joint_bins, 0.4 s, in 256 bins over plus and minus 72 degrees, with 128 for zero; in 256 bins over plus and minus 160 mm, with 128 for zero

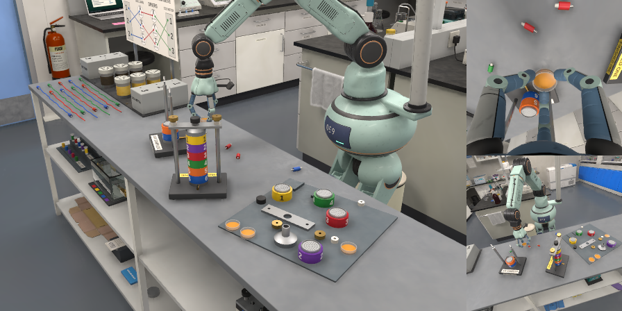R joints 18 39 88 3 48 -50, 527 -175 139, 0 1 -100, 87 50 0, 35, tips 0 -24 146, 22 13 146, -23 13 146. Torso joints 306. Base. Camera 1167 1334 783, -40 -81 -44, -89 45 -2

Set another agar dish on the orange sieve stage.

137 148 87 128 149 100 36 128 128 128 128 128 128 128 128 128 128 128 128 128
